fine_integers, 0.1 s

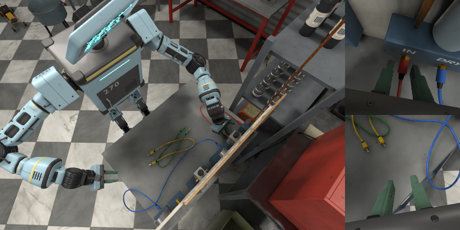R 404 -330 124, 37 54 -76, 82 -57 -1, 29. L 655 276 66, 58 2 -81, 3 -100 0, 29. Base. Camera 717 -178 1096, -33 28 -90, 69 72 -3
40350,-33000,12352,-23623,-12360,-8753,2854,65492,27582,6587,-29825,-437,-9551,2856,0,0,0

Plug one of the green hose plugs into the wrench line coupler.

40430,-32468,12352,-23623,-12360,-8754,2854,65080,27587,6887,-29810,-451,-9547,2856,-6,0,1
